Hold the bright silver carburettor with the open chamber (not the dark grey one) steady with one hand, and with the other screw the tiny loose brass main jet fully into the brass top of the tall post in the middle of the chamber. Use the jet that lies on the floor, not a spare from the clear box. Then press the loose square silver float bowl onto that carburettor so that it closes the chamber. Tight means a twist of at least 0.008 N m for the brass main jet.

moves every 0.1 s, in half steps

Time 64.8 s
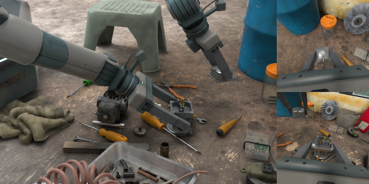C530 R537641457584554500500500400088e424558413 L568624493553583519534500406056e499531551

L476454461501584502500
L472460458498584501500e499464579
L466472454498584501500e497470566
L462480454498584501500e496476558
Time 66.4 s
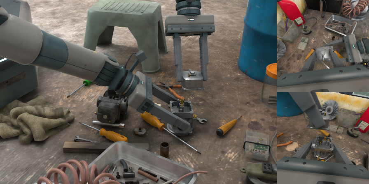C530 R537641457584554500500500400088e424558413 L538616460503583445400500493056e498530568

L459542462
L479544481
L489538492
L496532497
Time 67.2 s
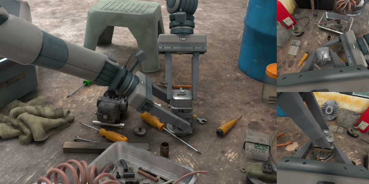C530 R537641457584554500500500400088e424558413 L533626455500583445400500500056e498537563

L500498500
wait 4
L499498498
L499500498
L499502498
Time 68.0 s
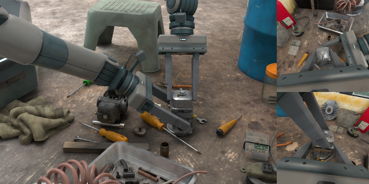C530 R537641457584554500500500400088e424558413 L533627455500583445400500500056e498537563

L500504500
L500506500
L500506500
L500506500
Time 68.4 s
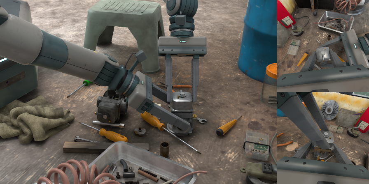C530 R537641457584554500500500400088e424558413 L533628455500583445400500500056e498538562

hold
hold
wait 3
L499504498
L499510498
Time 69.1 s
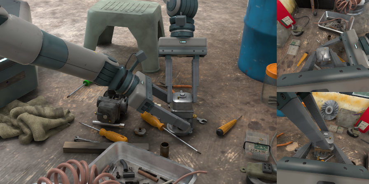C530 R537641457584554500500500400088e424558413 L533629455500583444400500500056e498539562

L498514496
L498520496
L498524496
L497530495
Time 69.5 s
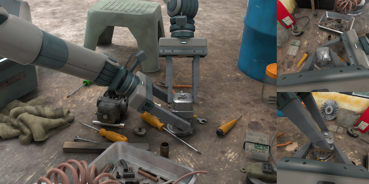C530 R537641456584554500500500400088e424558413 L533629455500583444400500500056e498539562

L497534495
L497538495
R496498506
L496538497
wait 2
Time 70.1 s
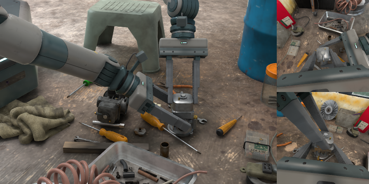C530 R537641456584554499499500400088e424558413 L534629454500583444400500500056e497540561

L496528500
L496520502
L496510504
L496502506
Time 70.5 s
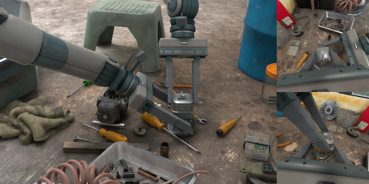C530 R537641456584554499499500400088e424558413 L533629454500583444400500500056e498540561

L496500506
R497498504
L498498501
hold
hold
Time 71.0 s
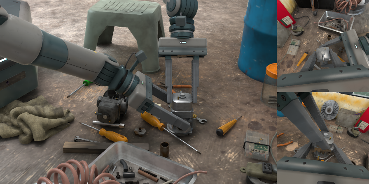C530 R537641457584554500500500400088e424558413 L533629455500583444400500500056e498539562

R500498500500500500522 L500498500500500500522
R497496499 L499494503
R488486499 L500480509
R475470499 L500462518e502472521
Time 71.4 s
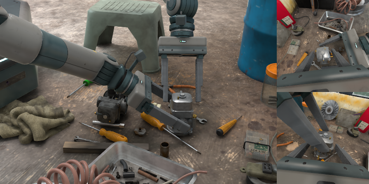C530 R536641457584554500500500400110e424558412 L533627456500583444400500500078e498539563

R460448500 L500436531
R448432499 L498416541
R442418500 L499400547
R440412501 L500394549
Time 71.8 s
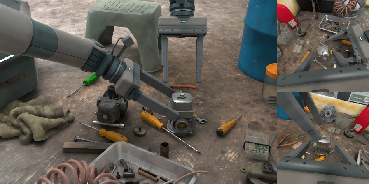C530 R527630457584554500500500400110e423550403 L533614463500583444400500500078e498530571

R444410499 L500394545
R449416501 L498402541
R460432500 L498422532
R471452501 L498442523
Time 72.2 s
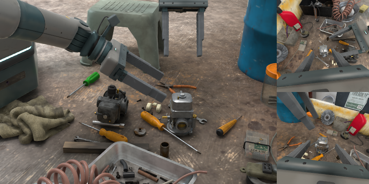C530 R519617457584554500500500400110e421541395 L533599469500583444400500500078e497522580

R485472501 L500466513
R493486499
hold
hold
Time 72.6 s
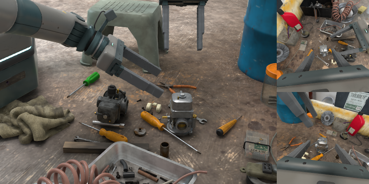C530 R518614457584554500500500400110e421538393 L533596470500583444400500500078e496520582

hold
hold
hold
hold
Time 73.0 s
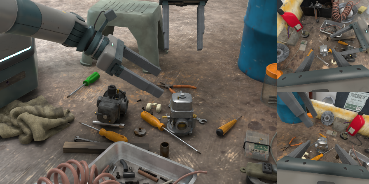C530 R518614457584554500500500400110e421538393 L533596470500583444400500500078e496520582

hold
hold
hold
hold
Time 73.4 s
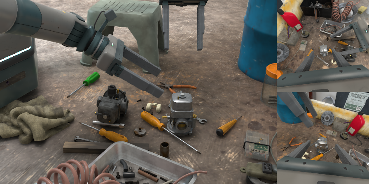C530 R518614457584554500500500400110e421538393 L533596470500583444400500500078e496520582

done
